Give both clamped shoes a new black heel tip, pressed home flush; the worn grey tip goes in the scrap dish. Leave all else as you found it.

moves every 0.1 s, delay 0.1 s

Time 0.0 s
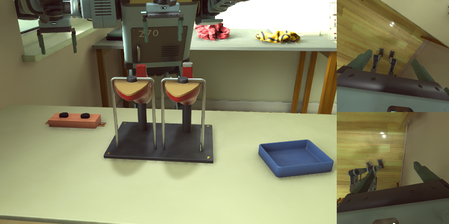C524 R387575557500600501401500486110e339537614 L491561531500600500401500486110e563516558

hold
B502502499
B509506495
B517512490
B526518486
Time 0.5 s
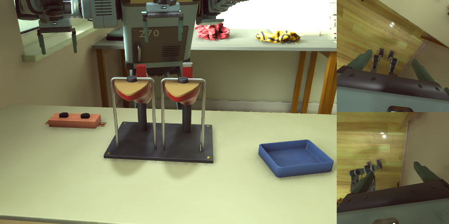C524 R388575556500600500401500487110e340537613 L492560530501600500401501487110e563516556

B533524483
B539528479
B544531476
B547533474
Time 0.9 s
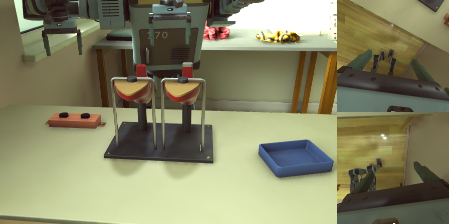C524 R396575548500600501400500493110e350537608 L498561515500600500400500493110e570516540

B548534474
B548533474
B546532475
B542530477
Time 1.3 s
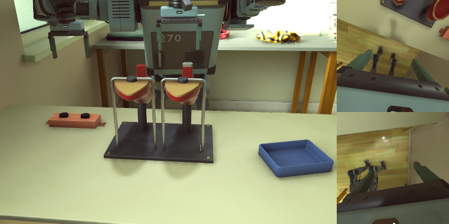C524 R405575536500600501400500501110e364537600 L505561495500600500400500501110e578516514

B538527480
B532522483
B524517486
B516511491
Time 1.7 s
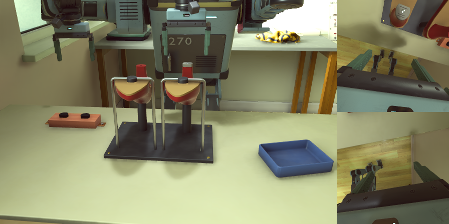C524 R412575526500600501400500507110e375537592 L509561479500600500400500507110e584516493

B508506496
hold
hold
hold
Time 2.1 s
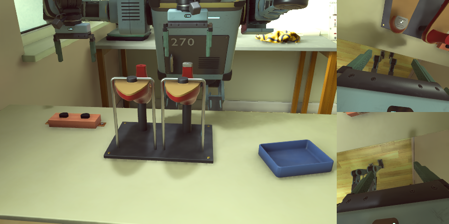C524 R413575524500600501400500508110e378537590 L509561477500600500400500508110e585516487

hold
hold
L500499494500500500460
L500497487500501500460
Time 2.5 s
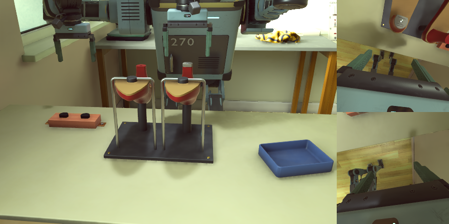C524 R413575525500600501400500508110e378537590 L509561477500600500400500508110e585516488

L500495477500502500460
L499493468500502500460
L499492464500502500469
L500492465500502500500
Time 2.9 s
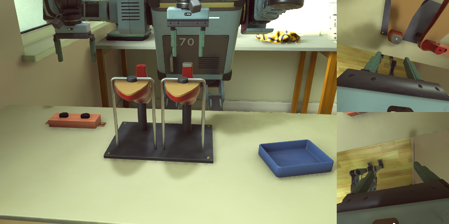C524 R413575525500600501400500508110e378537590 L509558465500600501401500510056e582516488

L500493473
L499496483499501501500
L499498492
hold
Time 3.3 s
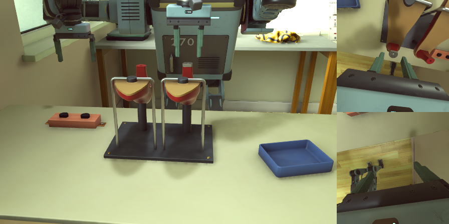C524 R413575525500600501400500508110e378537590 L509556455500600500401500512046e577516488

hold
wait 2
L500505500
L500510501500499499500
L499512501
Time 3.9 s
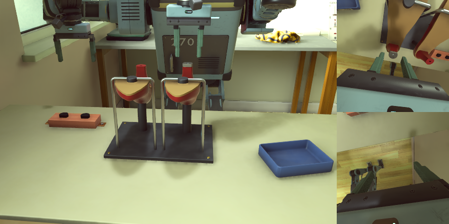C524 R413575525500600501400500508110e378537590 L509556455500600500401500512046e577516488

L499510501
L500509500
L500508500
L500505500
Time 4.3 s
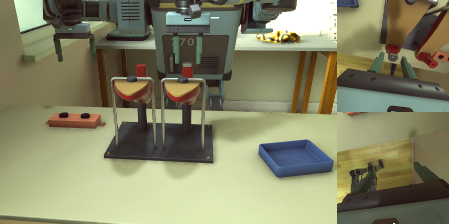C524 R413575525500600501400500508110e378537590 L508561455500600500401500512046e577518488

hold
hold
L500500500500500500460
L500500500500500500460
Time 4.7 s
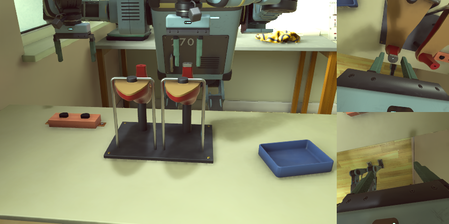C524 R413575525500600501400500508110e378537590 L508562455500600500401500512046e577519487

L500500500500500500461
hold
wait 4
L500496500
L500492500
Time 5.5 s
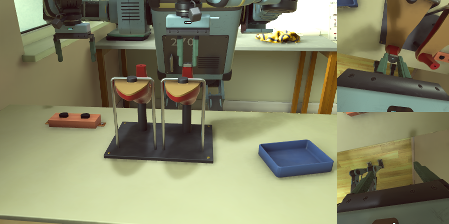C524 R413575525500600501400500508110e378537590 L508562455500600500401500512026e577519487

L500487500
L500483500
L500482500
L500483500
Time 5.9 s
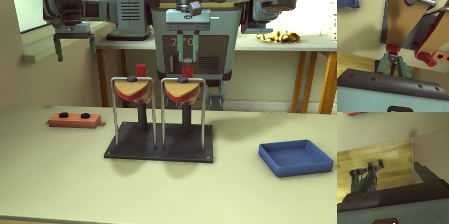C524 R413575525500600501400500508110e378537590 L509558455500600500401500511026e577517488

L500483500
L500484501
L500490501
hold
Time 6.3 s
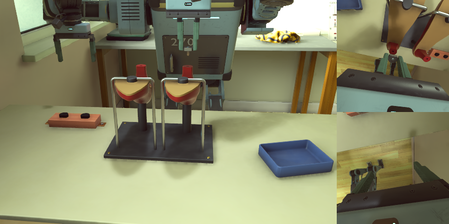C524 R413575525500600501400500508110e378537590 L509550455500600500401500511024e575513489

hold
L506501495499500500500
L513500490497500500500
L524500483495500501500
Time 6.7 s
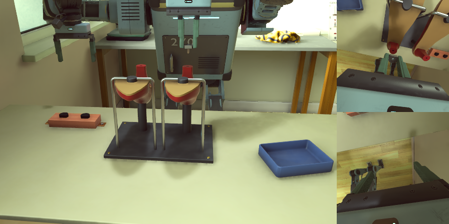C524 R413575525500600501400500508110e378537590 L509550454501600499401501511023e576513489

L534500477493499501500
L541500472491499501500
L544501470490500501500e538500501
L545505469490499501500e538500503
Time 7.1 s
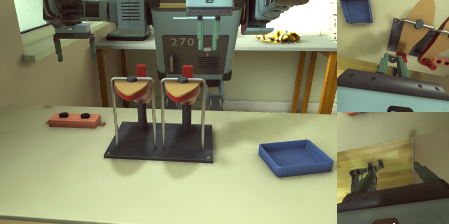C524 R413575525500600501400500508110e378537590 L523550445499599489401500511024e588513488

L543510470490499501500e536506503
L542516471491499501500
L540523472491499500500
L536529474492499500500
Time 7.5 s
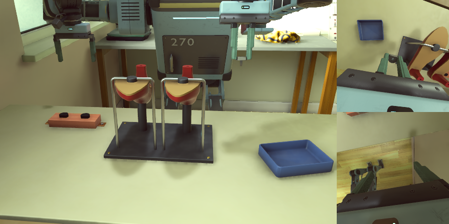C524 R413575525500600501400500508110e378537590 L542554432497597475400500510024e604516490

L533534477492500501500
L531538479493500501500
L529540480494499501500
L527541481494499500500
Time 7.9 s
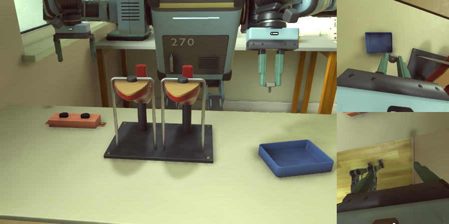C524 R413575525500600501400500508110e378537590 L557569421497593464400500509024e616525491

L527541481494500500500
L526539482494500501500
L524534484494499501500
L517525489
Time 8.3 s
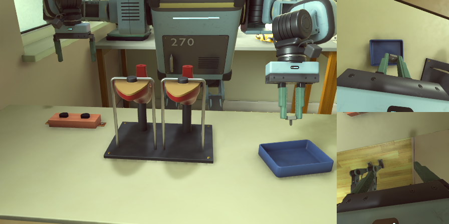C524 R413575525500600501400500508110e378537590 L568586413496590456400500509024e623535493

L510516493498500500500
L505507496
hold
L500500500
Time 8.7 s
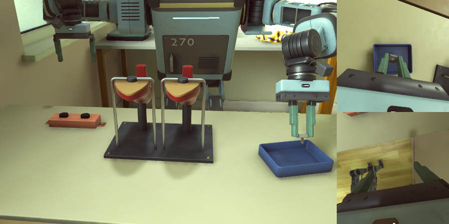C524 R413575525500600501400500508110e378537590 L573594409496588453400500509024e625539494

hold
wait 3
L499500501
hold
hold
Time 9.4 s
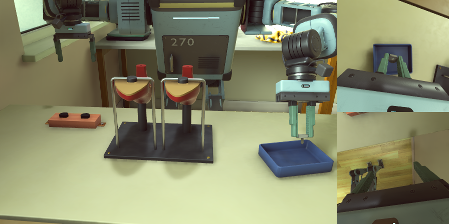C524 R413575525500600501400500508110e378537590 L573594410496588453400500509024e625539494

hold
L498505503499500500500
L496510506
L496515507500501500500
L496517506500501500500e501504501
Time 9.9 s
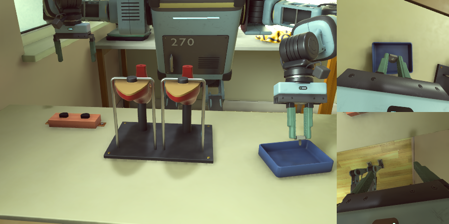C524 R413575525500600501400500508110e378537590 L572596411496588452400500508024e626540494

L498519503
L499517501
L499515500
L500513500
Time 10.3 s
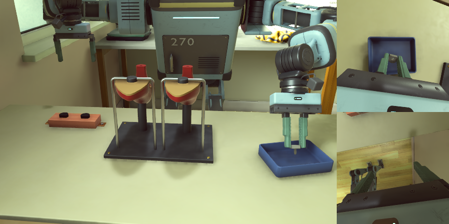C524 R413575525500600501400500508110e378537590 L571604413496588452400500509024e626542495

L500508500
hold
hold
hold
L500500500500500500522
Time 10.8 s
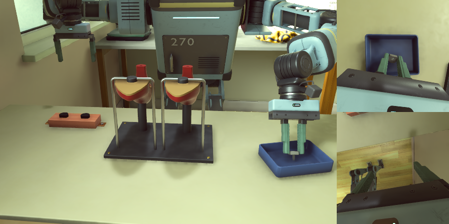C524 R413575525500600501400500508110e378537590 L571607413495588452400500509024e625544494

hold
hold
hold
L500497501
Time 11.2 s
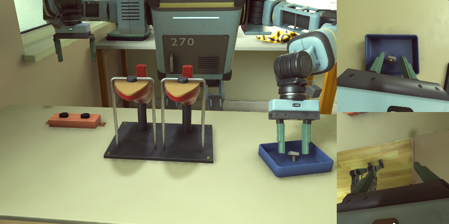C524 R413575525500600501400500508110e378537590 L571607413495588452400500509046e625544494

L500491501
R500500500500500500460 L501483502
R500500500500500500460 L500476504
R500500500500500500460 L500470507
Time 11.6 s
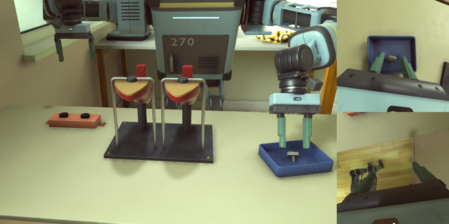C524 R413575524500600501400500508096e378537590 L571602413496588452400500509046e626542495

R500500500500500500460 L500466510
R500500500500500500472 L502465513
L502464514
L501469512
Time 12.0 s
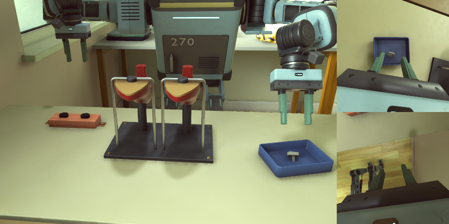C524 R413575524500600501400500508046e378537590 L572588418495588452400500509046e630536497

L500480508
L500489505
R500500500
hold
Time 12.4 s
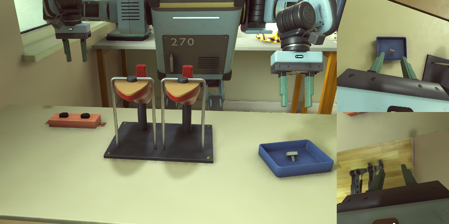C524 R413575524500600501400500508046e378537590 L572579421495588452400500509046e632532499

hold
hold
hold
hold
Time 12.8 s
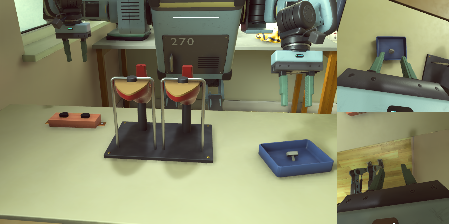C524 R413575525500600501400500508046e378537590 L572580421496588452400500509046e632532499

hold
hold
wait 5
R499500500
R498501499500501500500
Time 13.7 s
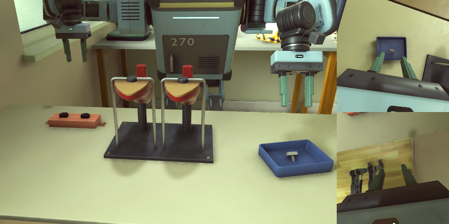C524 R413575525500600501400500508046e378537590 L572580421496588452400500509046e632532499

R497501499500502499500
R497501499
R497502498499502499500e500505501
R496502498e500506500 Le500497501
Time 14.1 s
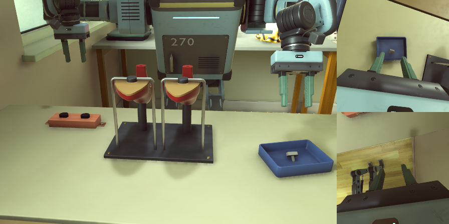C524 R412575524501600501400501510046e378537591 L572580421496588452400500509046e632532499

R495502498499502499500e499505501
R495502497500503499500e500504501
R495504497500503499500e500506501 Le500502501
R495503496499503498500e501506502
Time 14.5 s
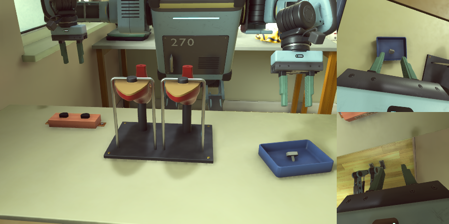C524 R410576523503600500401503513046e379539591 L572580421496588452400500509046e632531499

R494504497499503498500e501507502 Le500499501
R494505497500503498500e501508501
R494505496499503498500e501507501
R494507495499503498500e501508501
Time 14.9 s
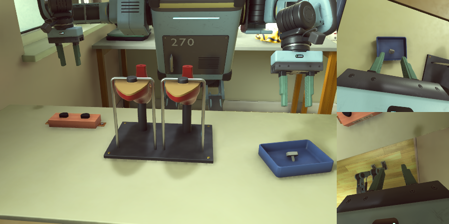C524 R408578522506600499402506517046e379542592 L572579421495588452400500509046e632531499

R495507495500503498500e500511500
R495507494500504498500e500511499
R495508494499504497500e502511497
R496508493499503497500e501511499
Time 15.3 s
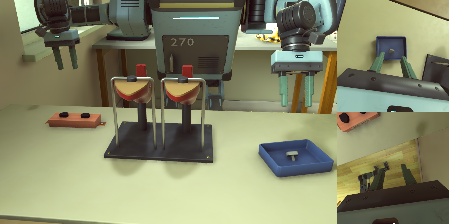C524 R406581519509600498403510522046e379546591 L572580421496588452400500509046e632531499

R496509493500502497500e501511496
R497510492500502497500e501513495
R498510491499502497500e502512493
R499510491500502497500e501511494
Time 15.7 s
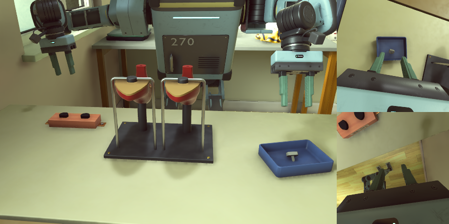C524 R404585516514599497405515526046e379551590 L572580421496588452400500509046e632531499

R500510489e501512491
R501511488500501498500e502514489
R501510488499501497500e502511490
R502510488e502510490
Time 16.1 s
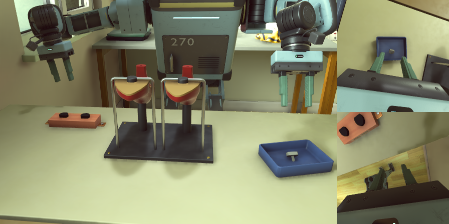C524 R404590511518598496406518528046e380557586 L572580421496588452400500509046e632531499

R503510487500500498500e502510487
R504509485e502509485
R505509485500499499500e502508485
R505508485500499499500e502507485
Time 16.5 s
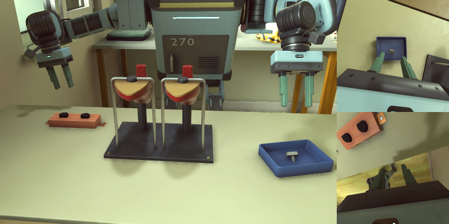C524 R406595505521598496406521528046e381561580 L572580421496588452400500509046e632531499

R505508485500498499500e503507483
R506507484500498500500
R506506484500498501500
R505505484500498501500e502501482
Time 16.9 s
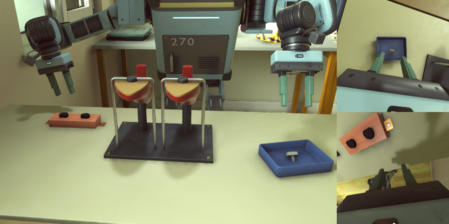C524 R408598498522597497406522525046e382563573 L572579421496588452400500509046e632531499

R505504484500498501500e502500483
R505503485500498502500e502498483
R505502485500498502500e502497483
R504501485500498503500e502496483
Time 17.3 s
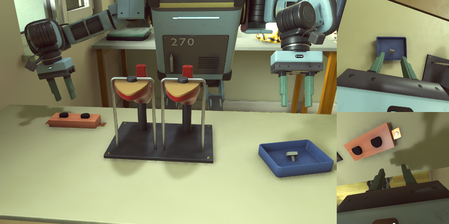C524 R411600491520598499404520522046e383564566 L572580421496588452400500509046e632531499

R503501486500498503500e502496484
R502500487500498503500e502495485
R502499487500498503500e502495486
R501498488500498504500e502494487
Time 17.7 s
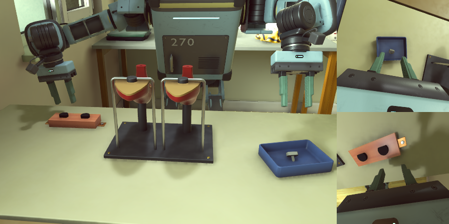C524 R412600485515599500403515518046e383562558 L572580421496588452400500509046e632531499

R501499489500498504500e502493488
R500498490500498503500e502493489
R500498490500498503500e501493491
R499497491500499504500e501493491
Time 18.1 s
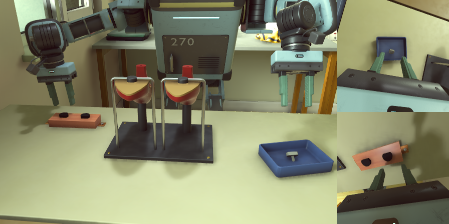C524 R413599480510599500402510515046e384559553 L572579421496588452400500509046e632531499

R499497492500499504500e501494492
R499497493500499503500e501494493
R498497494500499503500e501495495
R498497495e501495495
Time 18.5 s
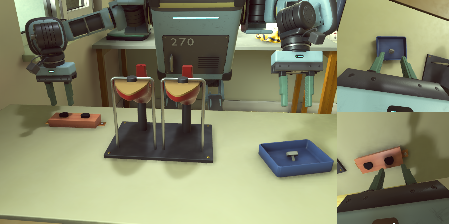C524 R412598476505600501401505513046e385556549 L572580421496588452400500509046e632531499

R498498496500500502500e501496496
R499498496499500502500e501497496
R499499497e500497498
R499499498500500501500e500497498
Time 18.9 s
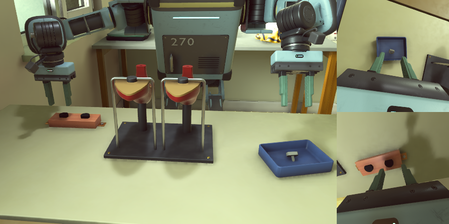C524 R412597474501600500401501513046e385555547 L572580421496588452400500509046e632531499

hold
hold
hold
R502504498500499500500
R504508497500498500500
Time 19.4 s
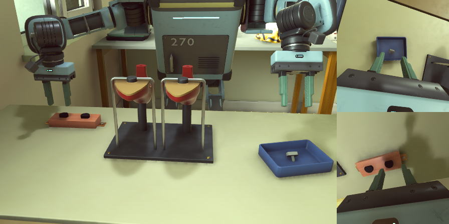C524 R411597474500600500401500513046e385554546 L572580421496588452400500509046e632531499

R505512496500498500500
R505513495500498501500
R504512496
R502510498
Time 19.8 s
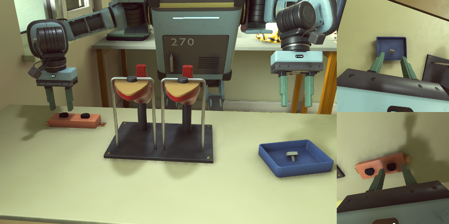C524 R413601472500600500401500510046e387556545 L572580421496588452400500509046e632531499

R500508500
R500507500
hold
hold
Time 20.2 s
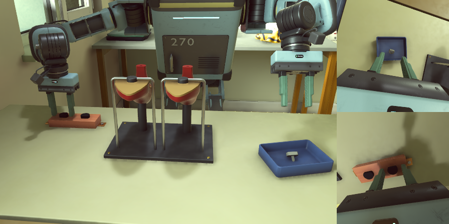C524 R414605472499600500400499510046e387557545 L572580421496588452400500509046e632531499

R500500500500500500474
hold
hold
hold
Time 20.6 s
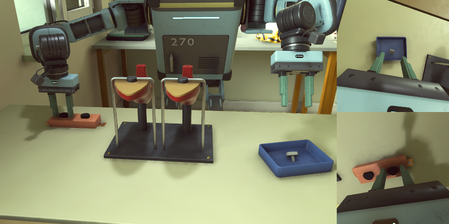C524 R414605472499600500400499510031e387557544 L572580421496588452400500509046e632531499

hold
hold
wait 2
R500494500
R500486500
